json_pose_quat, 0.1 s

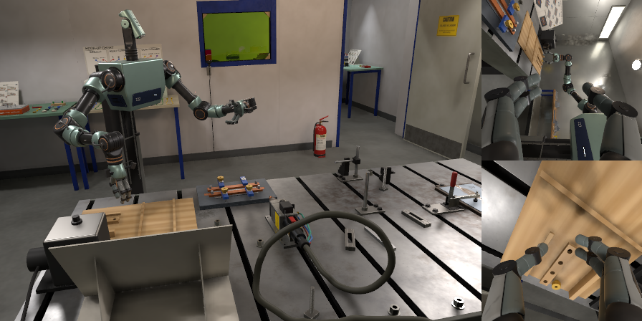R 435 -558 96, 0 1 -100, 96 -26 0, 41, tips 0 -30 145, 12 29 146, -12 29 147. L 546 143 295, -6 -100 -4, -7 -4 100, 64, tips 0 41 146, 12 -40 147, -12 -40 147. Base. Camera 1490 -1473 707, -45 83 -34, 88 47 -4
{"right": {"position": [0.435, -0.558, 0.096], "rotation": [0.003, -0.795, -0.607, -0.001], "gripper": 0.041, "thumb": [0.000, -0.030, 0.145], "index": [0.012, 0.029, 0.146], "middle": [-0.012, 0.029, 0.147]}, "left": {"position": [0.546, 0.143, 0.295], "rotation": [0.693, 0.720, -0.048, 0.002], "gripper": 0.064, "thumb": [0.000, 0.041, 0.146], "index": [0.012, -0.040, 0.147], "middle": [-0.012, -0.040, 0.147]}, "base": [0.000, 0.000, 0.000]}

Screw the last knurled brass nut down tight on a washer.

{"right": {"position": [0.409, -0.615, 0.096], "rotation": [0.002, -0.729, -0.685, 0.000]}, "left": {"rotation": [0.693, 0.720, -0.047, 0.002], "thumb": [0.000, 0.041, 0.145]}}
